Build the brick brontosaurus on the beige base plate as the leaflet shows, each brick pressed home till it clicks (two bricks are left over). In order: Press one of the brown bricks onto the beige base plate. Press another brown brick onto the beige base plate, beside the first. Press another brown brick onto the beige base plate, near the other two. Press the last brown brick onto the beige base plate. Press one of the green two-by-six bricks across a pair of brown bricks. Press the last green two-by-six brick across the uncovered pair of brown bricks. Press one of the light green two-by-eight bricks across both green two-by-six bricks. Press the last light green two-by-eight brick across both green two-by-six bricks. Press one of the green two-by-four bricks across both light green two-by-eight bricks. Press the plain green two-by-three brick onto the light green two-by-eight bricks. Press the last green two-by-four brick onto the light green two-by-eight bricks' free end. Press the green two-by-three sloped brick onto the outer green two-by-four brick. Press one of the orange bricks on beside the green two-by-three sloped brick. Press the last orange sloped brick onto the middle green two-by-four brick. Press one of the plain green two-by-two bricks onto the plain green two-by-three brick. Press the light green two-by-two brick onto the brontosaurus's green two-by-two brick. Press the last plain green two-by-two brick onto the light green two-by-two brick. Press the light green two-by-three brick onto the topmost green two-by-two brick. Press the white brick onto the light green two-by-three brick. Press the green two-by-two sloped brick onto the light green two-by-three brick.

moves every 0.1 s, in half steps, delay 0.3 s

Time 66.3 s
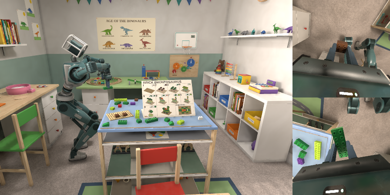C517 R401613692500600500448500585030e386550620 L358613809500600500521499402030e298556855

B490496508
B490496508
B491496508
B492496508
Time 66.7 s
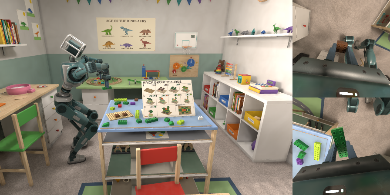C517 R399613692500600500446500584030e386550619 L352613807500600500523499403030e291556851

B492497507
B492497506
B493497505
B494497505
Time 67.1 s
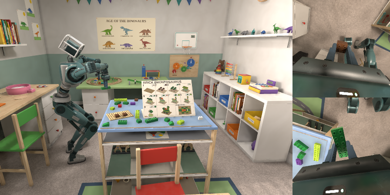C517 R396613691500600500444500583030e385550618 L347613806500600500525499403030e285556848

B495498505
B496499504
B497499503
B497499502
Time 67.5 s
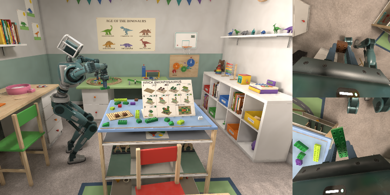C517 R395613690500600500442500582030e384550617 L343613804500600500527500404030e280556846

B498499502
hold
hold
hold
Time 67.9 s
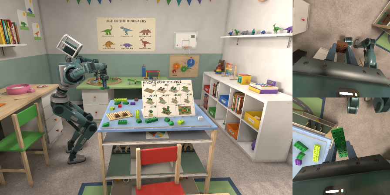C517 R394613690500600500442500581030e384550617 L341613804500600500528499404030e278556844

hold
hold
hold
hold
hold
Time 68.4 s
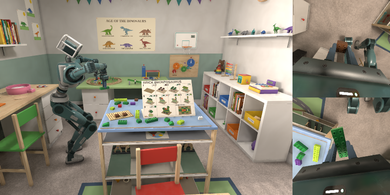C517 R394613690500600500441500581030e384550617 L341613803500600500528499404030e277556844

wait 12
B501498497
B503494490
B505490483
B507486476
B509481469
B510477463
B512474457
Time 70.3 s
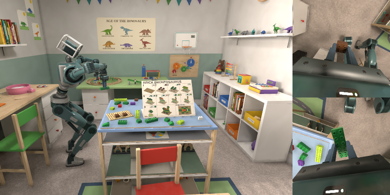C517 R395613686500600500443500582030e384550613 L345613801500600499526499403030e283556843

B513471452
B514468447
B515466443
B516464440
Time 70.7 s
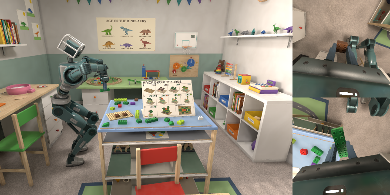C517 R399613669500600500452500588030e380550597 L362613788500600500515499401030e304556837

B517462438
B517461436
B517460434
B517460433
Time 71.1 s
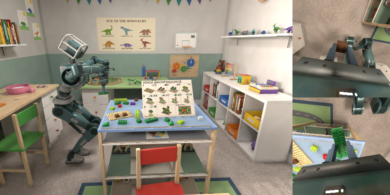C517 R402613641500600500468500595030e372550574 L385613765500600499499499400030e336556822

B517460434
B517461436
B516462438
B516464441
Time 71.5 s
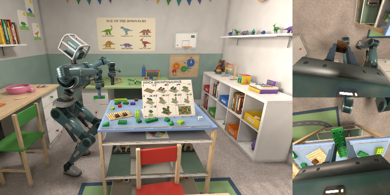C517 R400613609500600500487500599030e357550548 L407613733500600500479500402030e370556799

B515466444
B514469448
B512472453
B511475459
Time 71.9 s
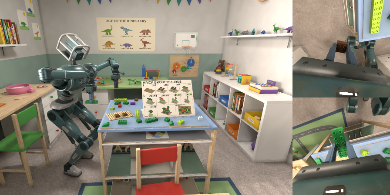C517 R392613578500600500505500600030e338550527 L422613700500600500462500408030e398556771

B510479465
B509483471
B506487477
B504491484
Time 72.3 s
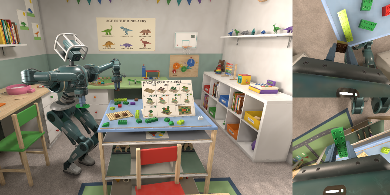C517 R382613557500600500519500598030e322550514 L429613672500600500449500414030e415556747

B502495492
hold
hold
hold
